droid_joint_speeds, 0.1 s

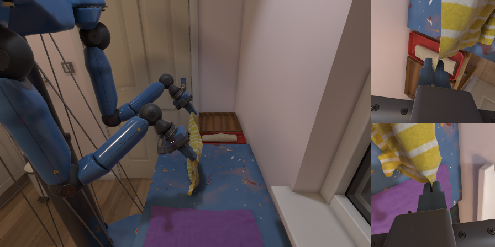R joints -34 -4 126 -19 -90 -61, 466 -41 1045, 60 2 -80, 80 0 60, 2. L joints 24 -8 130 15 -88 -110, 466 322 1046, 60 -2 -80, -80 0 -60, 5. Torso joints 788. Base. Camera 494 -612 1504, -7 87 -48, 100 6 -5

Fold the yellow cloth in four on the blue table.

[0.17, 0.28, -0.44, 0.09, 0.03, -0.11, 0.97, -0.24, 0.31, -0.40, -0.26, 0.01, 0.19, 0.95, 0.000, 0.000, 0.000, 0.00]
